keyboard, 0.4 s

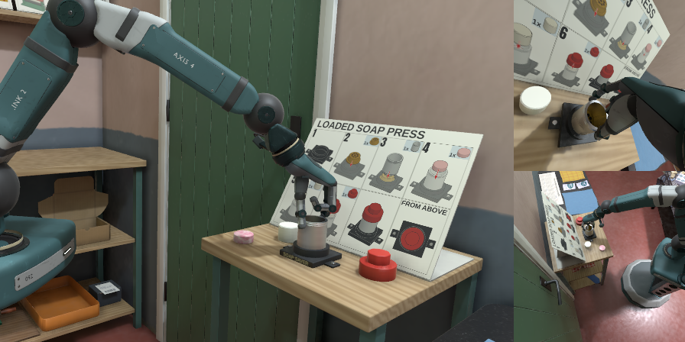R 124 245 865, 0 100 0, 99 0 14, 22, tips -7 21 124, 36 72 126, 6 44 76. Camera 324, 1 17 98, 100 -5 0

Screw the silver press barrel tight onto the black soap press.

> s1 x10 thumb 7 -1 -2 index -8 4 -1
